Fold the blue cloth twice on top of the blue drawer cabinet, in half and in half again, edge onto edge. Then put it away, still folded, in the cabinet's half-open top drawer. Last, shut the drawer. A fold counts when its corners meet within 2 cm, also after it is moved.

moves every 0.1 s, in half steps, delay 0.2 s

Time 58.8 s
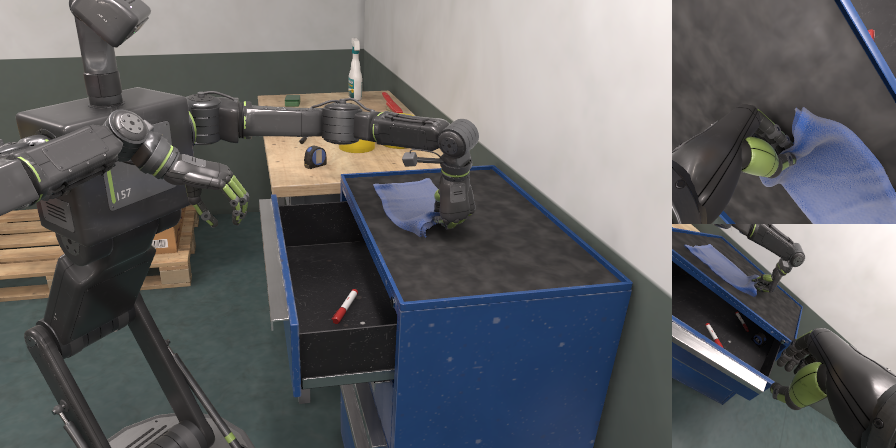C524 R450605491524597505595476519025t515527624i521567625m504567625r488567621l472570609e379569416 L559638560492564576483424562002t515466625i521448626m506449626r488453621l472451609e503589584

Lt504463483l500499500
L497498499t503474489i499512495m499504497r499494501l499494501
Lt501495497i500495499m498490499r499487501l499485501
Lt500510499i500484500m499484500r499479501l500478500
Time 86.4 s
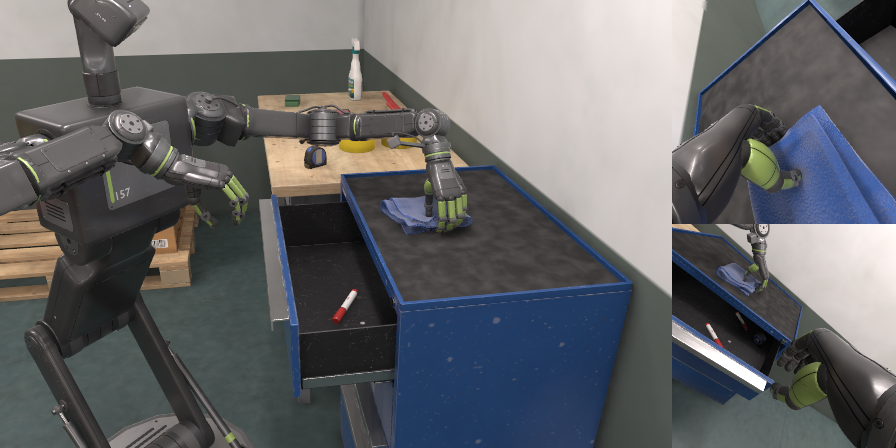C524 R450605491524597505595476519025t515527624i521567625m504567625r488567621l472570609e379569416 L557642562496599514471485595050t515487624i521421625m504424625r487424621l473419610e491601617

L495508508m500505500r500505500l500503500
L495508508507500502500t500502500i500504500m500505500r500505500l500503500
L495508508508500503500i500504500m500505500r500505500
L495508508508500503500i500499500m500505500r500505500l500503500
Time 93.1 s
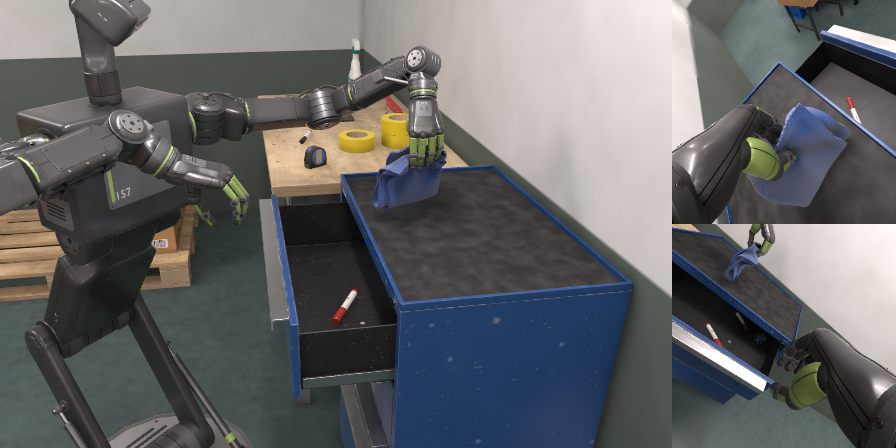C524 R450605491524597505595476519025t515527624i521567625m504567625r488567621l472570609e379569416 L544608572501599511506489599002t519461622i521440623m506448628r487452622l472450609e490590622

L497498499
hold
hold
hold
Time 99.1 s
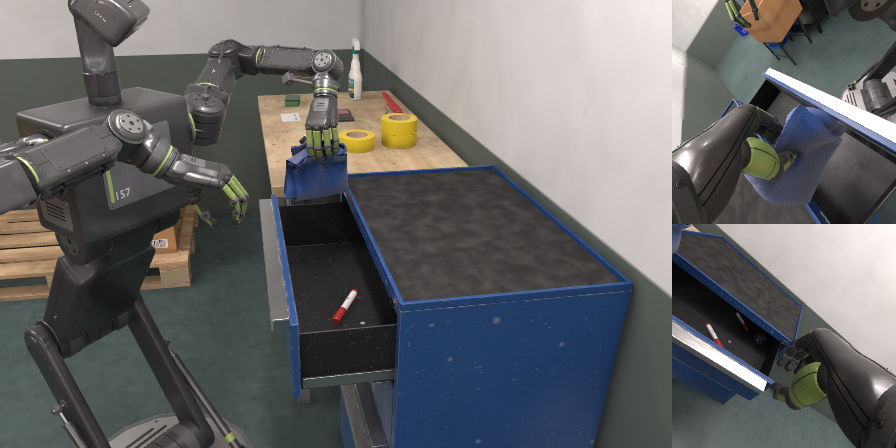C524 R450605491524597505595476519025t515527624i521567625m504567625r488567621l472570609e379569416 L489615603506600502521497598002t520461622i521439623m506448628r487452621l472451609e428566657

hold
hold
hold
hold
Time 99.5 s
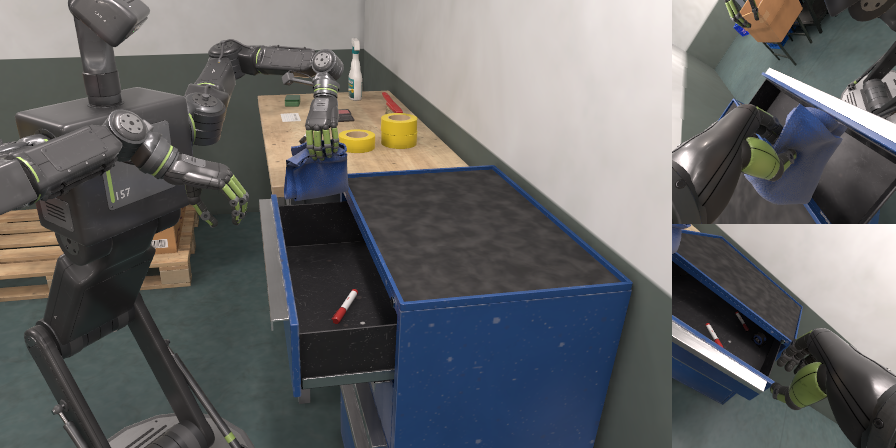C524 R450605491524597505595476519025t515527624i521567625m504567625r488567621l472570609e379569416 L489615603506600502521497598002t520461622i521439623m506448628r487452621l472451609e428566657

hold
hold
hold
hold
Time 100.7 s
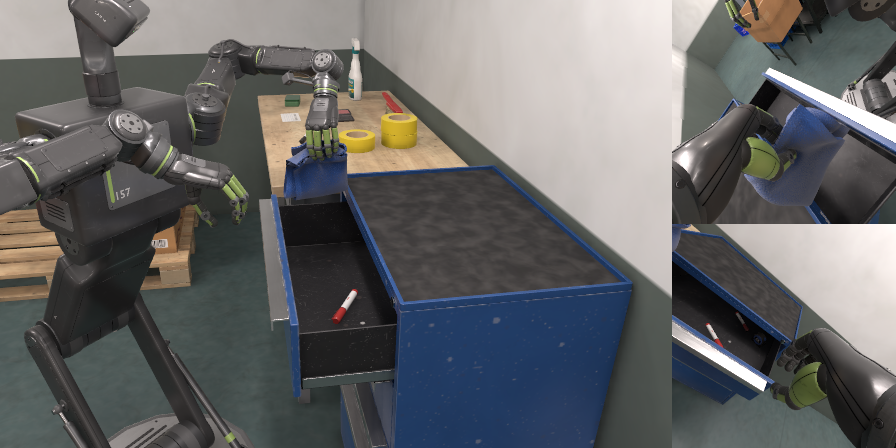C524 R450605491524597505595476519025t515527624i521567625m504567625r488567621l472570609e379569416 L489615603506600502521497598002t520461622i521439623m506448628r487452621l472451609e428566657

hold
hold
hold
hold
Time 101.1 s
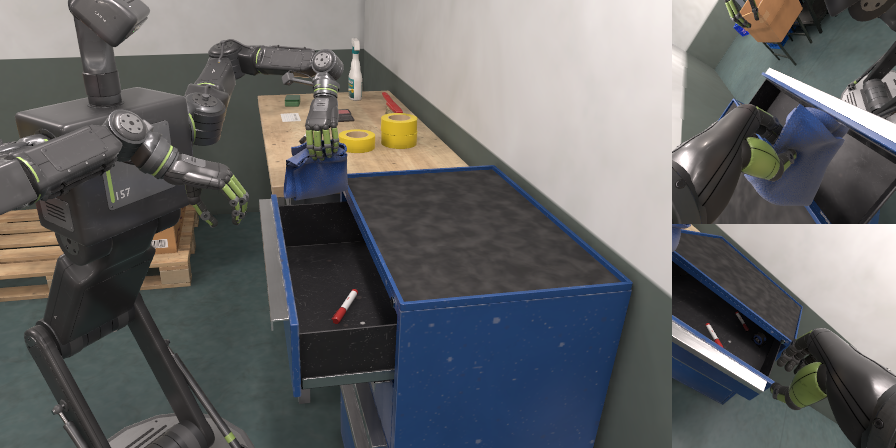C524 R450605491524597505595476519025t515527624i521567625m504567625r488567621l472570609e379569416 L489615603506600502521497598002t520461622i521439623m506448628r487452621l472451609e428566657

hold
L492522501504500499500
L488550502507500497500
L494564507509500496500
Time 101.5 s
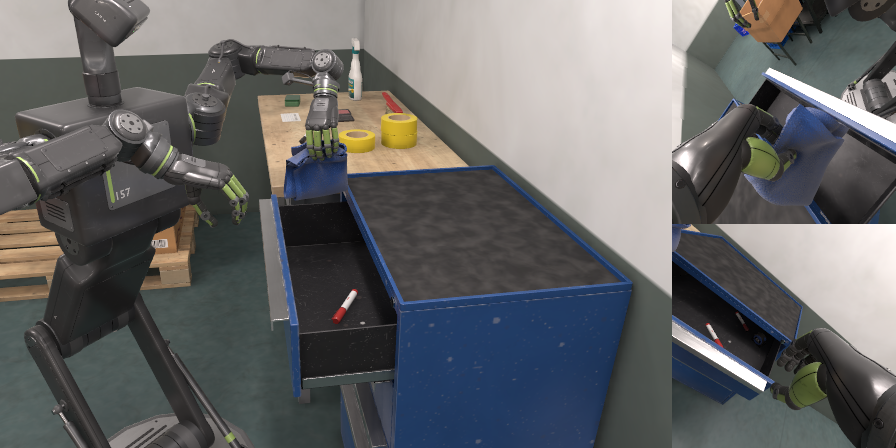C524 R450605491524597505595476519025t515527624i521567625m504567625r488567621l472570609e379569416 L489615603506600502521497598002t520461622i521439623m506448628r487452621l472451609e428566657

L501568508507498497500
L505578507508498499500
L504584505510498498500
L501590504509498496500
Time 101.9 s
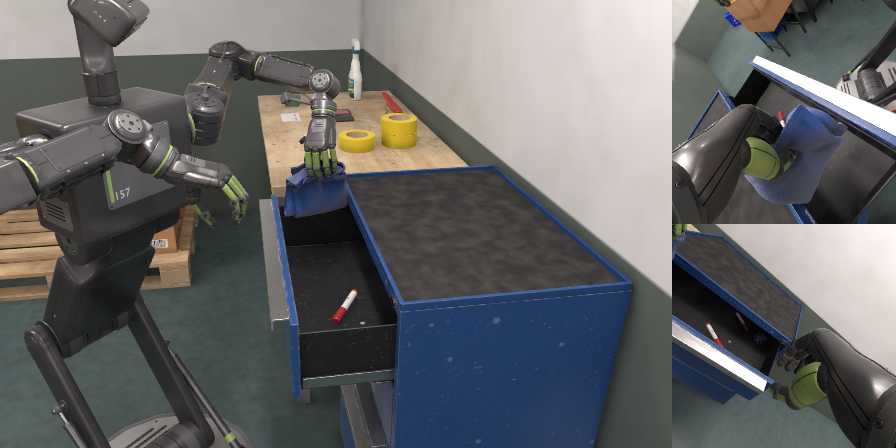C524 R450605491524597505595476519025t515527624i521567625m504567625r488567621l472570609e379569416 L488630605507599508520490597002t520461622i521439623m506448628r487452621l472451609e427567657

L499596503509498496500
L499596503510498498500
L500592500510498498500t499476488
L501584491507498497500
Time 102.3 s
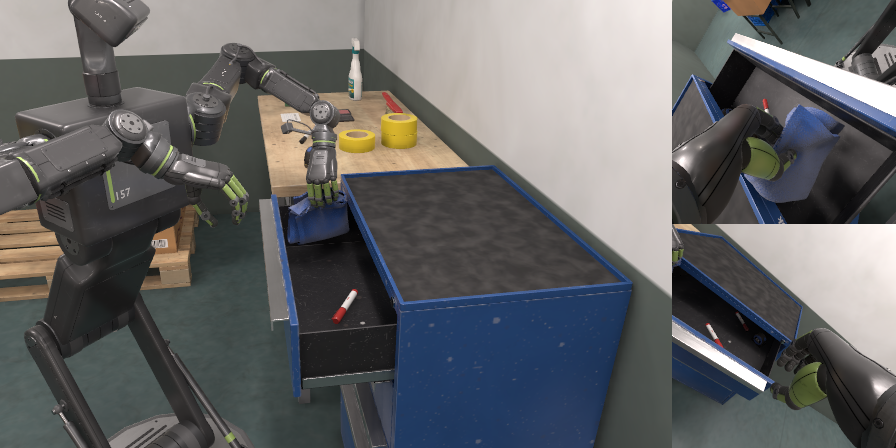C524 R450605491524597505595476519025t515527624i521567625m504567625r488567621l472570609e379569416 L488651606508598515519483597002t520461622i521440623m506449628r487452621l472451609e433568656

L504570481506496498500i499510497
L505560473504494500500
L505552468504494500500
L505548468504494500500r500501500
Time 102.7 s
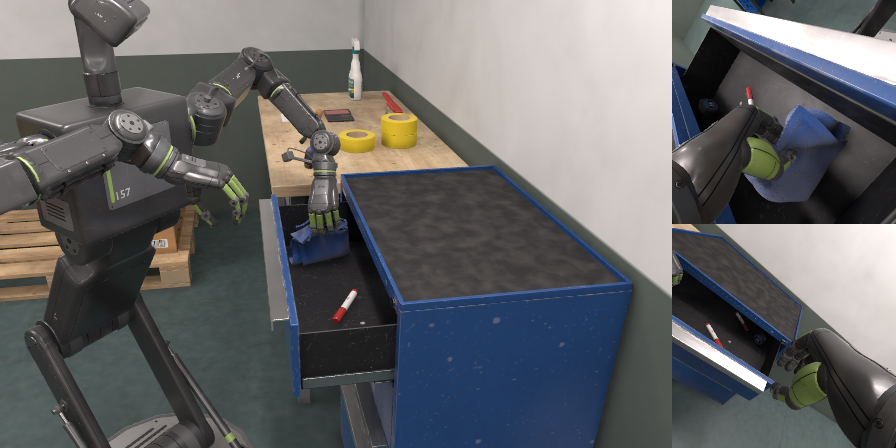C524 R450605491524597505595476519025t515527624i521567625m504567625r488567621l472570609e379569416 L489667605509598520517479596002t520461622i521440623m506449628r487452621l472451609e444571655

L503544469503494501500
L503536469501494502500
L504532471501494502500
L504532471501494502500
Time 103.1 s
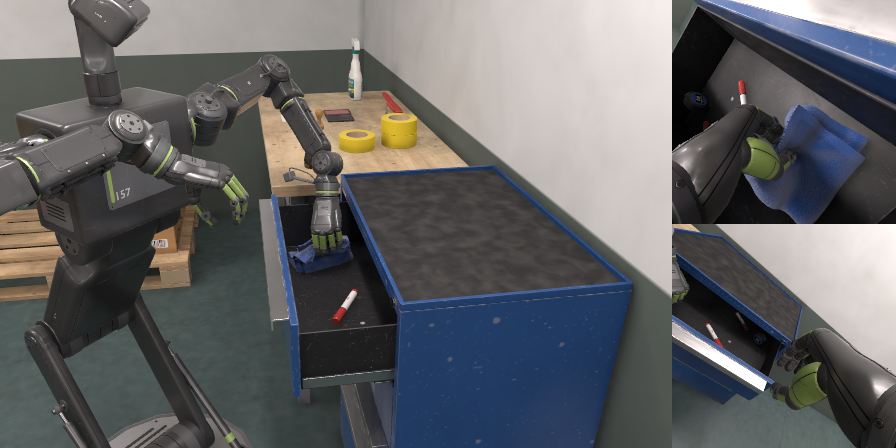C524 R450605491524597505595476519025t515527624i521567625m504567625r488567621l472570609e379569416 L490679598506597523513476596002t520461622i521440623m506449627r487453621l472451609e455575652

L502528471500494500500
L499518481
hold
hold
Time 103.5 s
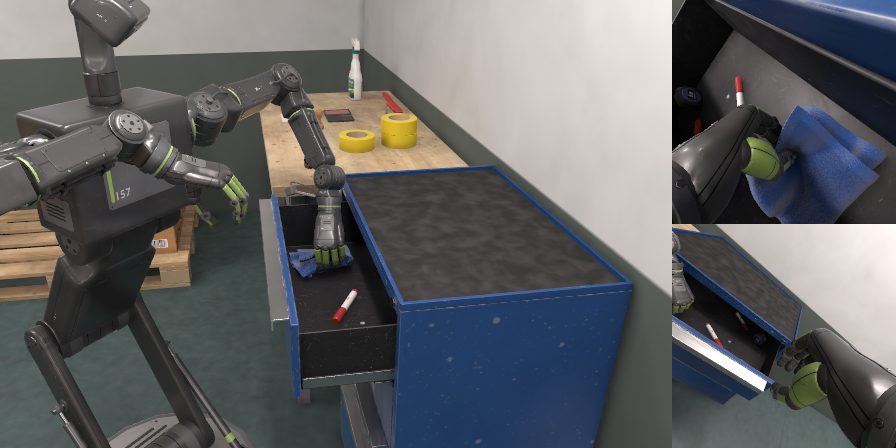C524 R450605491524597505595476519025t515527624i521567625m504567625r488567621l472570609e379569416 L491686592504597524509476597002t519461622i521440624m506449628r487453622l472451609e463580648

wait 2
Lt499479490i499508497m499511493r500498500l500498501
Lt497493497i500500499m498498497r499489501l498491502
Lt496511502i500491501m498484498r500479501l499480501
Lt496518503i501489502m500481499r499477501l501479500
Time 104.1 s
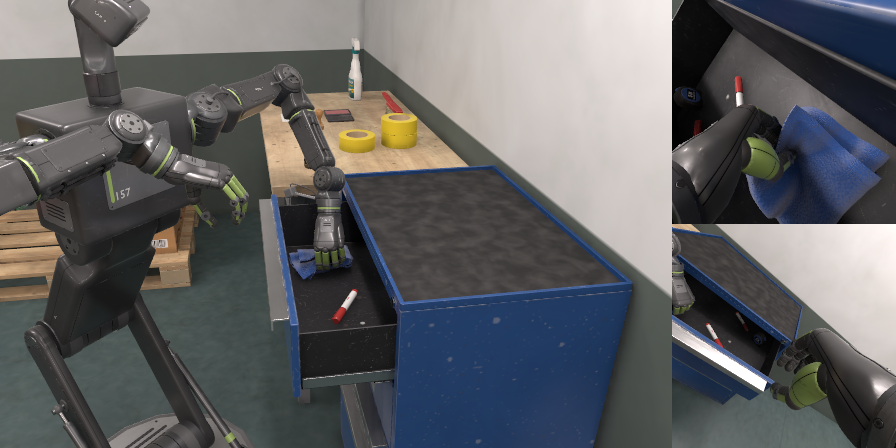C524 R450605491524597505595476519025t515527624i521567625m504567625r488567621l472570609e379569416 L491686592504597524509476597002t519461622i521440624m505449627r487452622l472450609e464581648

Lt496520503i500490502m500483499r501487499
Lt497516501i500495501r501494499l502493499
Lt498511500i500499500m500498500
hold
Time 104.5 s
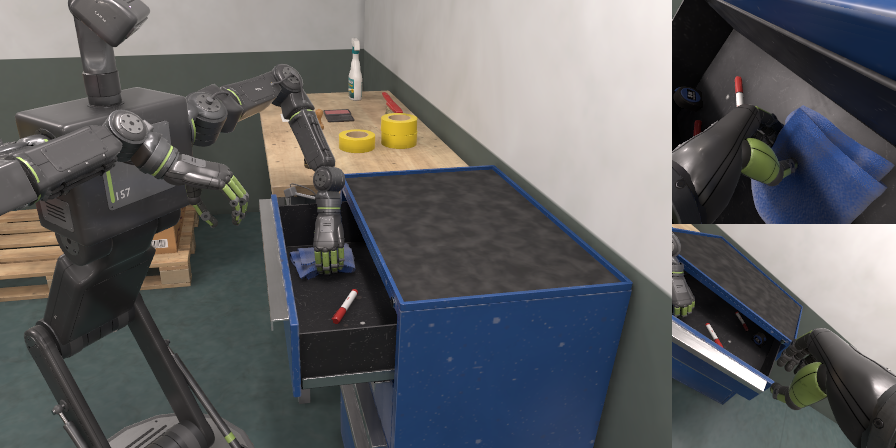C524 R450605491524597505595476519025t515527624i521567625m504567625r488567621l472570609e379569416 L491686592504597524509476597031t515475624i521428625m504430626r487429622l472428610e464581648

Li500501500
Lt501499500r500503500l500503500
L500496494498498501500t502491499i500503499m500501499r500505500l500505500
L501494480493494503500t502484498i500506499m500503499
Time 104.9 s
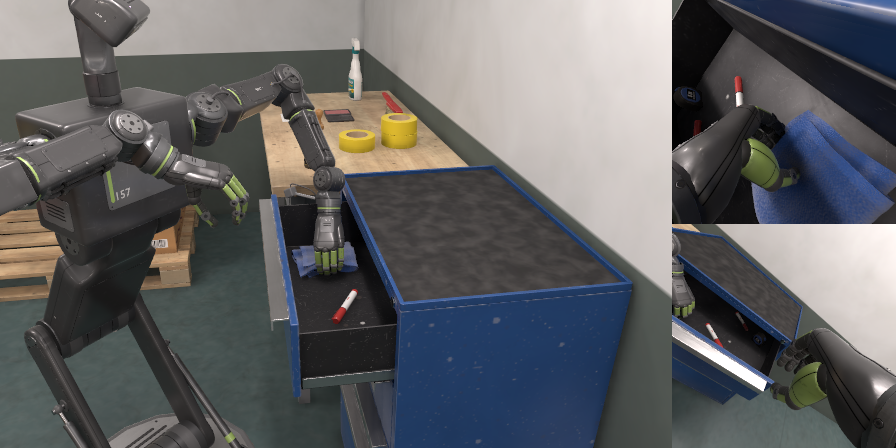C524 R450605491524597505595476519025t515527624i521567625m504567625r488567621l472570609e379569416 L491686592504597524509476597042t514485624i521427626m504428625r488427622l473426610e464581648

L501492470488490502500t502482497i500508498m500504499
L502492467488490502500t501488498r500502500l500502500
L500492466488490502500t500496500i500503500m500502500r500503500l500503500
L501492463487488501500t500502501i500500501r500504500l500503500
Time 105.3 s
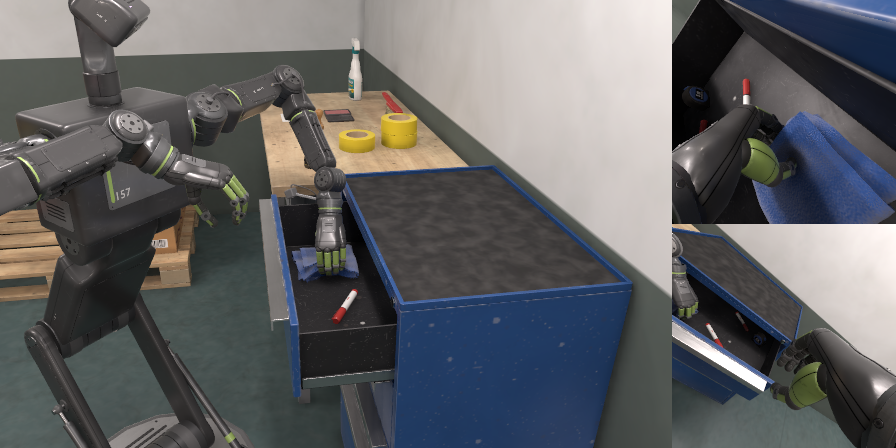C524 R450605491524597505595476519025t515527624i521567625m504567625r488567621l472570609e379569416 L492685587502598518504482598021t516469622i521435624m504431624r488432622l473430610e464581647

L498492462487486499500t500504501m500501500r500504500l500503500
L498492462487486499500m500502500l500503500
L498480467489488500500t500503501i500499500r500502500
L496460474491490499500t499503501m500500501
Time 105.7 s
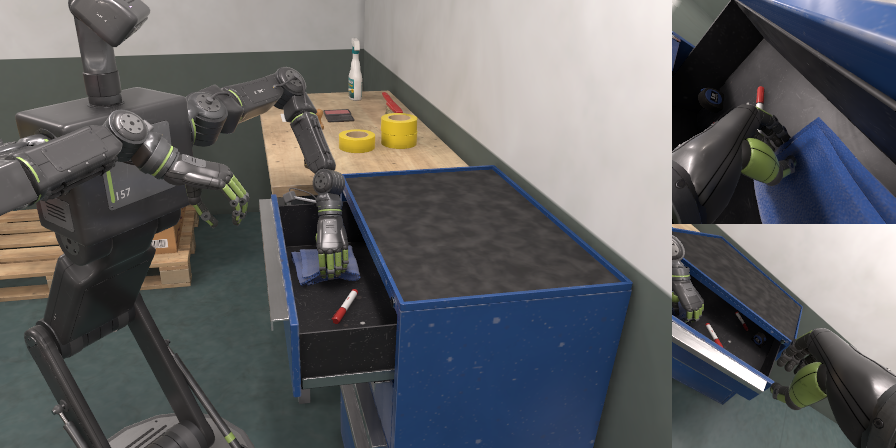C524 R450605491524597505595476519025t515527624i521567625m504567625r488567621l472570609e379569416 L492684579500600509495491599021t516470623i521435625m504432624r488437622l473434610e466582647

L495444482497492499500t499508501i500493501m500494501r500490500l500491500
L495436491502494499500i500493501r500490500l500491500
L494448496r500491500l500492500
L495474498
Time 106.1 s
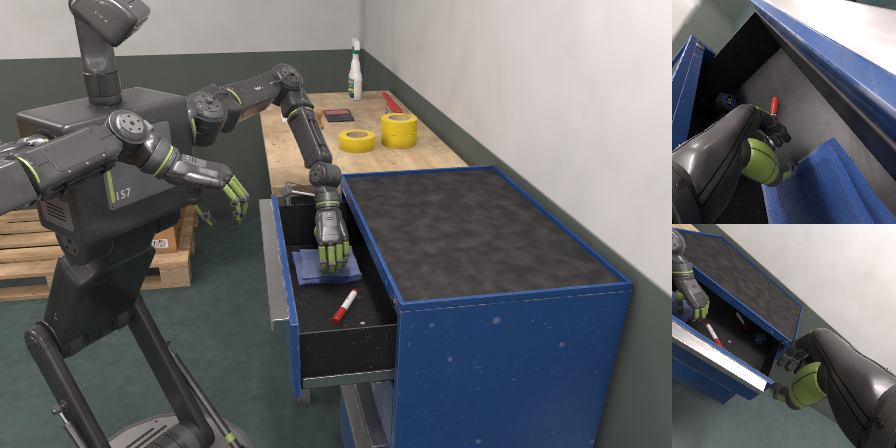C524 R450605491524597505595476519025t515527624i521567625m504567625r488567621l472570609e379569416 L492676574500600505488495599030t515475624i521431625m504430625r488433622l473431610e464581648

L497492499l500498500
hold
hold
L500498477514500503500
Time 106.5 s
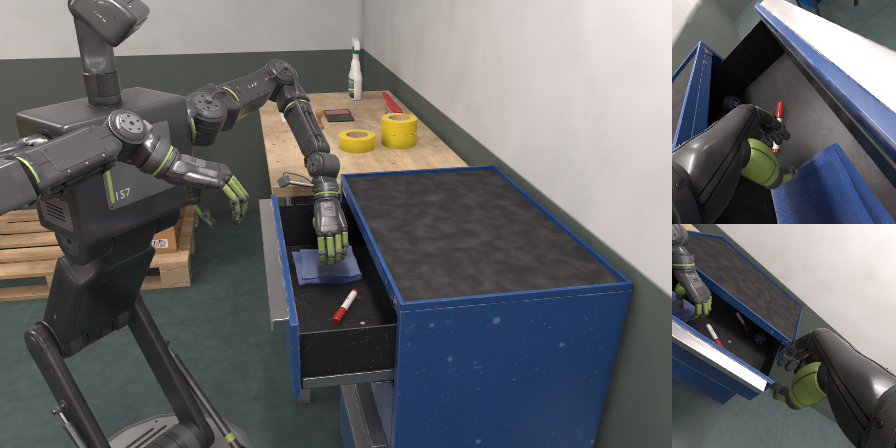C524 R450605491524597505595476519025t515527624i521567625m504567625r488567621l472570609e379569416 L492671574500600505487495599036t515479624i521428626m504428626r488427622l473426610e461578649

L504496454527500505500
L510496443534498504500
L511496444534498504500
L512496446534498504500
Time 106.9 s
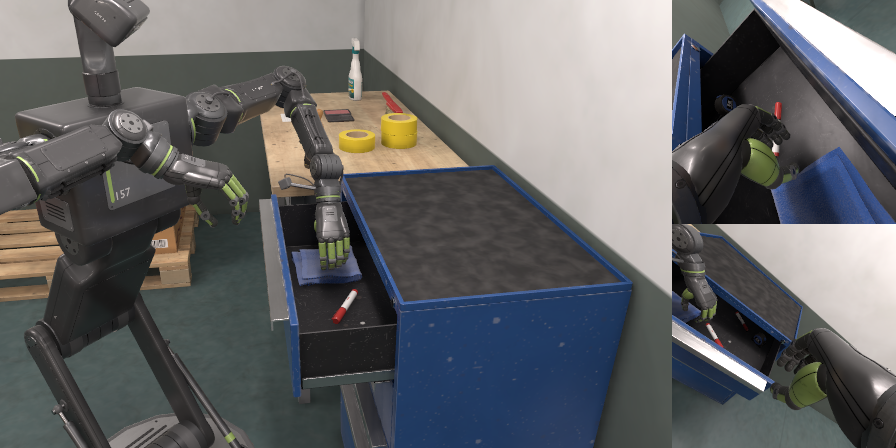C524 R450605491524597505595476519025t515527624i521567625m504567625r488567621l472570609e379569416 L492670568498598518487482597036t515479624i521428626m504428626r488427622l473425610e466582646

L510496449534498504500
L508496448532498505500e569538416
L506498448532498505500
L507500450534500504500
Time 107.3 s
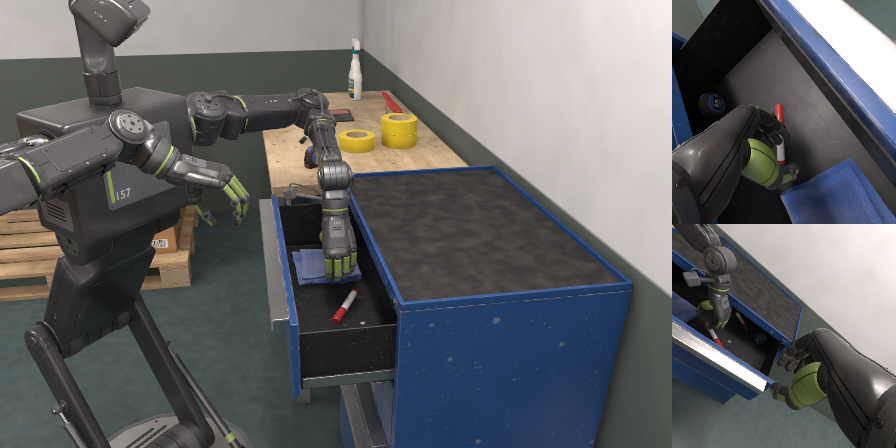C524 R450605491524597505595476519025t515527624i521567625m504567625r488567621l472570609e379569416 L495670558493591542487458590036t515479624i521428626m504428626r488427622l473425610e482593633

L506504453534500504500
L506506455534500504500
L506508455534500504500
L505508457532500505500
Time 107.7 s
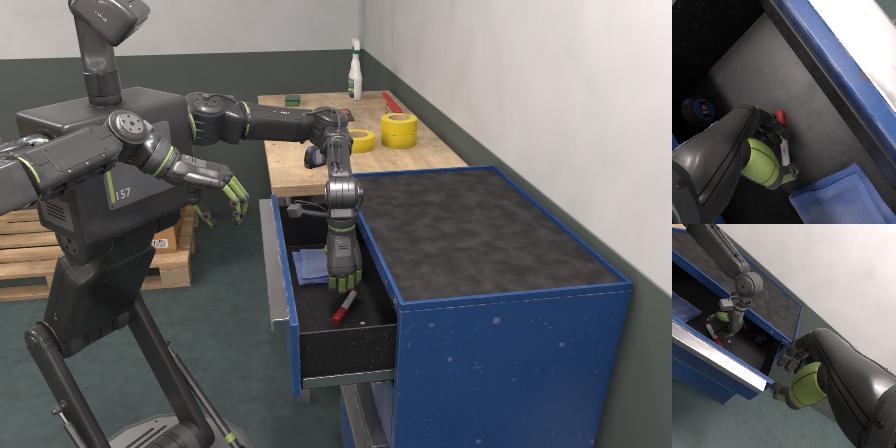C524 R450606491524597505595476519025t515527624i521567625m504567625r488567621l472570609e379569416 L497670548490577563488436576036t515479624i521428626m504428626r488427622l473425610e494600612

L505508457532502505500
L505510457532502505500
L507512457534500504500
L506512459534500504500
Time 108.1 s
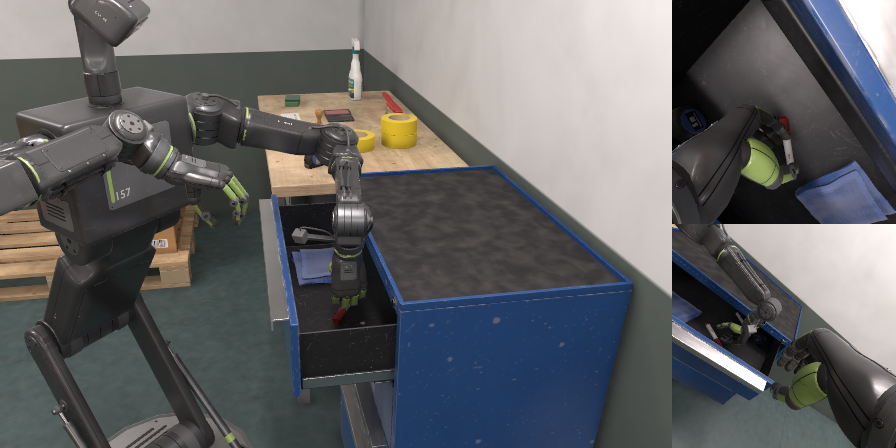C524 R450605491524597505595476519025t515527624i521567625m504567625r488567621l472570609e379569416 L499672539488559580492419558036t515479624i521428626m504428626r488427622l473425610e499604591

L505510462529500504500
L501504476518500502500
L499500492
hold
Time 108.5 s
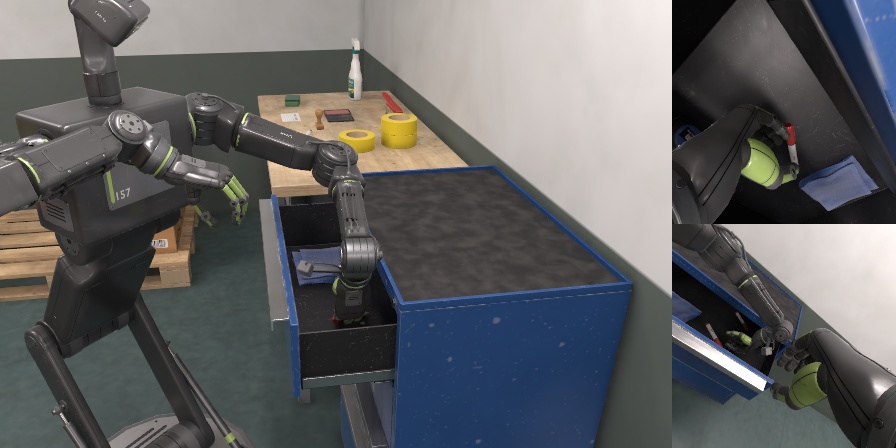C524 R450605491524597505595476519025t515527624i521567625m504567625r488567621l472570609e379569416 L501674531486538591494408538036t515479624i521428626m504428626r488427622l473425610e498608569

hold
hold
hold
L499500503
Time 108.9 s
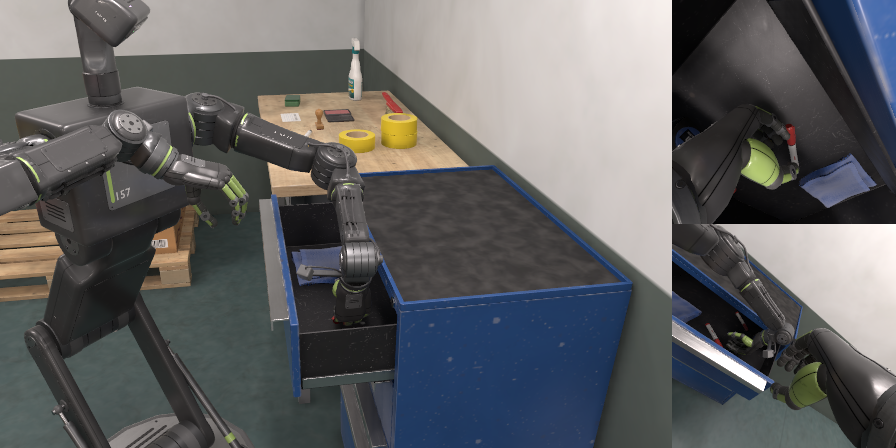C524 R450605491524597505595476519025t515527624i521567625m504567625r488567621l472570609e379569416 L500674531486537592494407537036t515479624i521428626m504428626r488427622l473425610e498609566

hold
hold
hold
R493536520498502507500 L496460517484500498500
R489576538497502514500 L493424533468500495500
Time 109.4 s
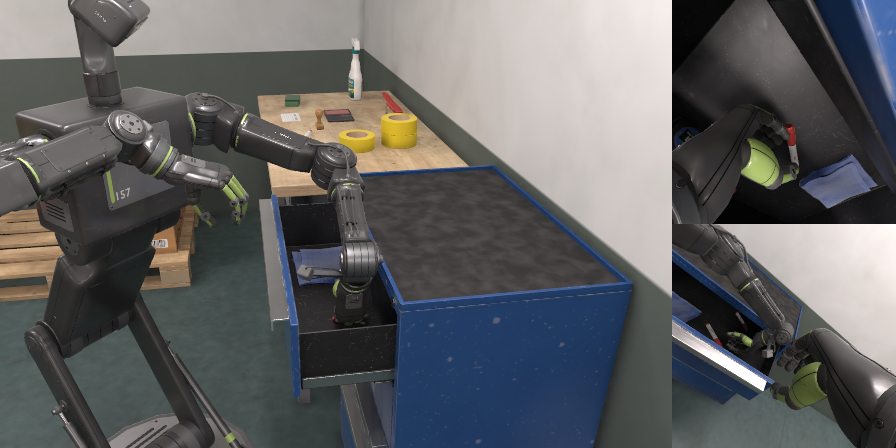C524 R450605491524597505595476519025t515527624i521567625m504567625r488567621l472570609e379569416 L501674531486537592494407537036t515479624i521428626m504428626r488427622l473425610e498609566

R487592550496502517500 L496408545463500493500e518444613
R486592553496502519500 L493408548464500495500
R486590548496504519500 L493410550464498495500
R487590544496504517500 L495412553466496494500
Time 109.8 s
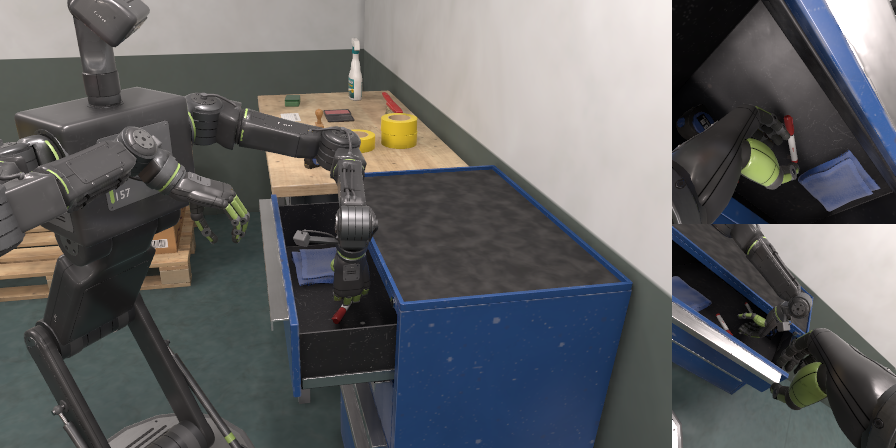C524 R448619497515599504597484518025t515527624i521567625m504567625r488567621l472570609e390574419 L500662536488554583491416553036t515479624i521428626m504427626r488427622l473425610e501601583

R485590544498502516500 L496414562466494494500
R485592544498502516500 L497414570466494494500
R486588548496504517500 L497414572466492494500
R490582551497502514500 L497416572466492494500
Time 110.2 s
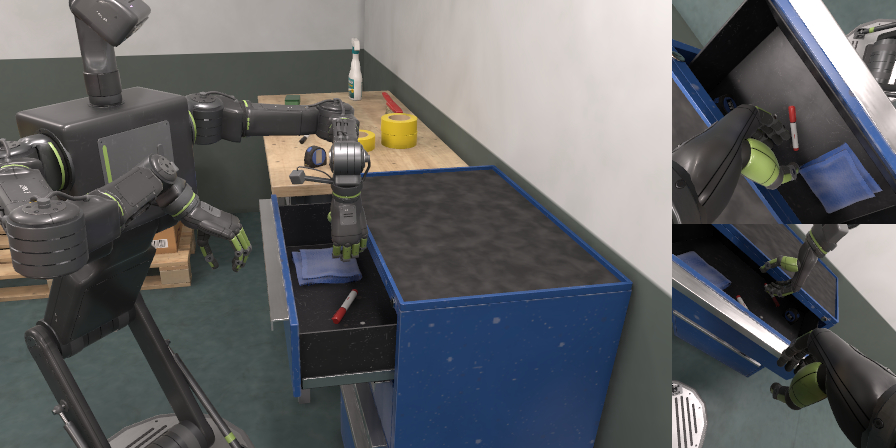C524 R445639507502600501599498517025t515527624i521567625m504567625r488567621l472570609e406585427 L499644547489575565486434574036t515479624i521428626m504427626r488427622l473425610e497592609

R495572553499502509500 L498416574465492492500
R503556552 L498420574467492491500
R522538545500500500500 L497428576469490492500
R541524536 L498438578469486492500
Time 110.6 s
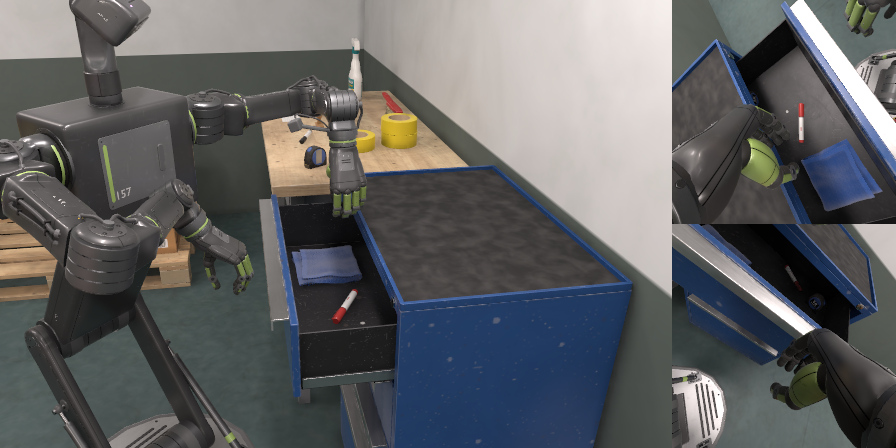C524 R443657518491600499599509515025t515527624i521567625m504567625r488567621l472570609e417597439 L500627562491590542479457588036t515479624i521428626m504427626r488427622l473425610e481585634

R554512524 L498450578471480492500e388498564
R560502516 L498460578474478488500e389510551
R569498512m500505501 L500468577476476488500e389514540
R570496510m500505501 L503472580477474490500e393516533
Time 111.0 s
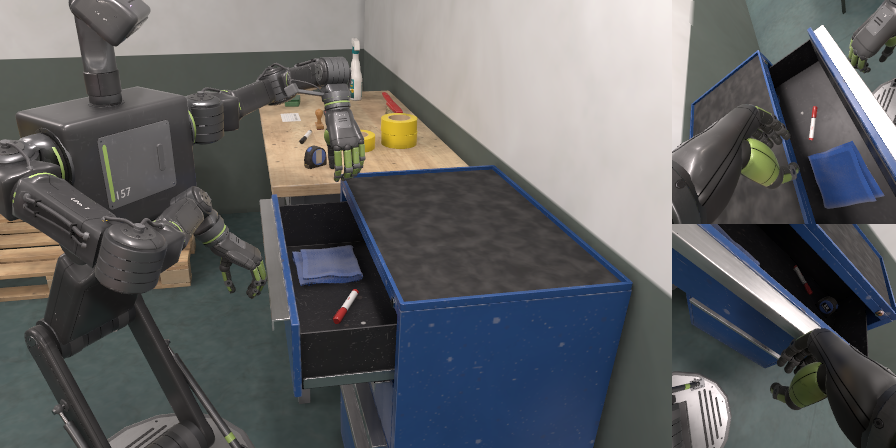C524 R451664526491600499599509515023t515527624i521567625m504562624r488567621l472570609e422602447 L499614578494598520467480592036t515479624i521428626m504427626r488427622l473425610e457582651

R570496510m500505501e509516522 L501474581475476490500e401526521
R568494510m500505501e502538523 L498474574477478490500
R566494511m500505501e500550528 L497482544486486492500
R566496509e501546532
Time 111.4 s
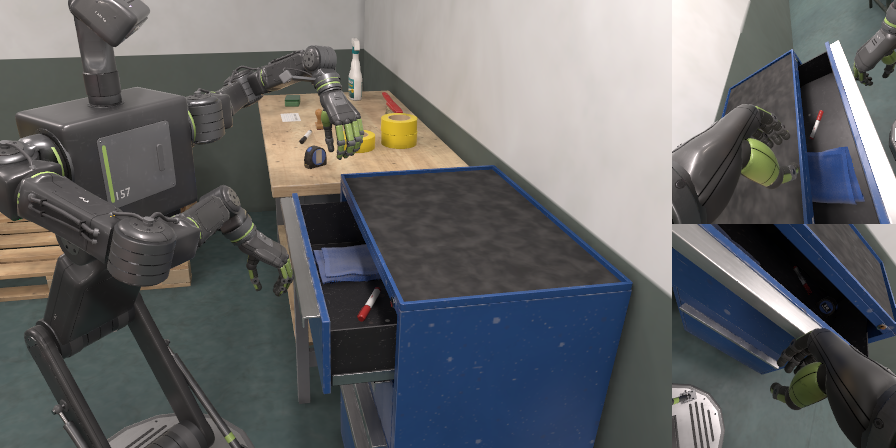C524 R463664528491600499599509514024t515527624i521567625m504564625r488567621l472570609e425603452 L500609592500600503452497588036t515479624i521428626m504427626r488427622l473425610e434586658

R567496508m500505500e509524535 L499498498
R567496508 L501498497501500502500
R563496508
R557496508m500504501
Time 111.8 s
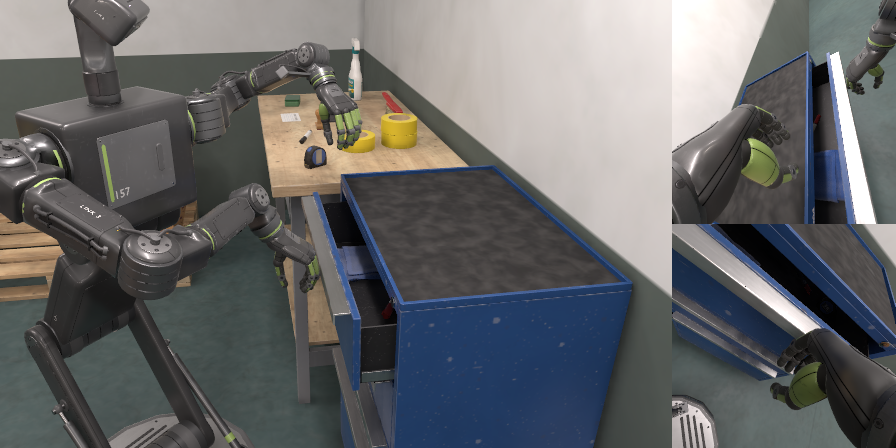C524 R479664531491600499599509514025t515527624i521567625m504566625r488567621l472570609e426611458 L500606600505600494445507583036t515479624i521428626m504427626r488427622l473425610e427589659

R545496506501500497500
R534496504
R529498504
R527498503m500501500
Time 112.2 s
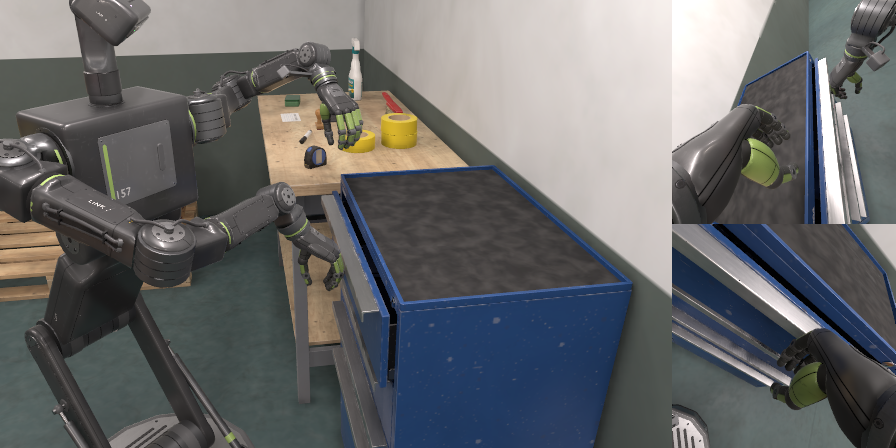C524 R491664533491600499599509514026t515527624i521567625m504569626r488567621l472570609e429609465 L500606600504600494445507583036t515479624i521428626m504427626r488427622l473425610e428589659

R516496502
Rm500498499
R497498499m500497499
hold
